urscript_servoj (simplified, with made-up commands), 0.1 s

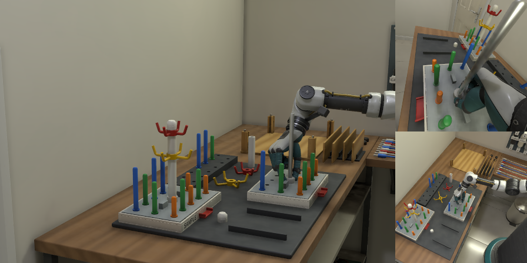R joints 47 16 47 49 -75 -37, 614 -272 54, -13 29 -95, 88 48 2, 11, tips 15 29 124, 15 65 125, 6 43 71, -10 40 63, -21 39 57. Torso joints 439. Base. Camera 850 1311 541, 1 -98 -22, -100 -2 0
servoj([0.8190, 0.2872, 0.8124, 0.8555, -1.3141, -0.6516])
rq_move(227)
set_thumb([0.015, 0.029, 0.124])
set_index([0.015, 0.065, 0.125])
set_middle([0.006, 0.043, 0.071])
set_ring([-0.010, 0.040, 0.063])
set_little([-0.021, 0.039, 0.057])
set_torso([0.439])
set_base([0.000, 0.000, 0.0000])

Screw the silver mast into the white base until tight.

servoj([0.7484, 0.2875, 0.9326, 0.8277, -1.2867, -0.5276])
rq_move(255)
set_thumb([0.017, 0.046, 0.119])
set_index([0.018, 0.050, 0.120])
set_middle([0.006, 0.043, 0.069])
set_ring([-0.010, 0.040, 0.061])
set_little([-0.020, 0.040, 0.054])
set_base([0.000, 0.000, -0.0002])
